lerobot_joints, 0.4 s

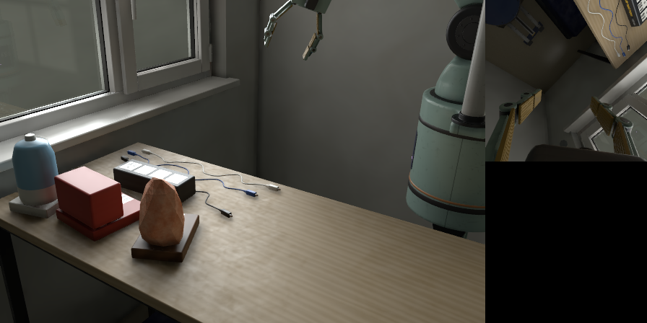R joints 5 17 140 -16 -2 -114, 629 -46 343, 42 -2 -91, 74 59 32, 131. Torso joints 212. Base. Camera -178 1412 643, 51 -76 -40, -83 -56 1
{"j1.pos": 4.7, "j2.pos": 17.4, "j3.pos": 139.9, "j4.pos": -16.3, "j5.pos": -2.0, "j6.pos": -113.8, "grip.pos": 74, "t1.pos": 212.4, "forward.pos": 0.0, "left.pos": 0.0, "turn_left.pos": 0.0}

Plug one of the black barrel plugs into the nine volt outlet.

{"j1.pos": -2.5, "j2.pos": 21.2, "j3.pos": 136.1, "j4.pos": -23.4, "j5.pos": 5.3, "j6.pos": -81.5, "grip.pos": 69, "t1.pos": 212.4, "forward.pos": -0.1, "left.pos": 0.1, "turn_left.pos": 0.0}
